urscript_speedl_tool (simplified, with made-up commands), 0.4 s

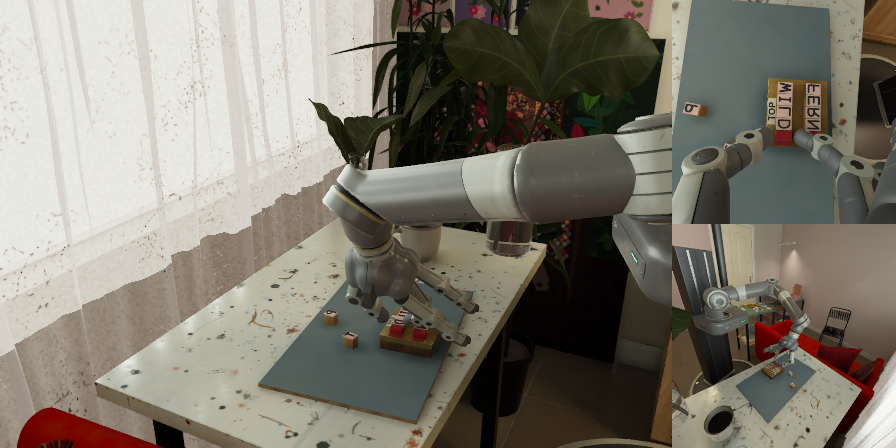R 86 543 941, 21 89 41, 92 -4 -39, 24, tips 0 -25 175, 30 122 159, 0 23 178, -30 121 161. Camera 615, -1 37 93, 100 2 0

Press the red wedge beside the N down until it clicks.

speedl(in_tool([0.007, 0.096, -0.013, -0.07, -0.01, -0.04]), a=5)
rq_move(214)
set_thumb([0.000, 0.000, 0.000])
set_index([0.000, 0.001, -0.003])
set_middle([0.000, 0.000, 0.000])
set_ring([0.000, 0.003, 0.000])
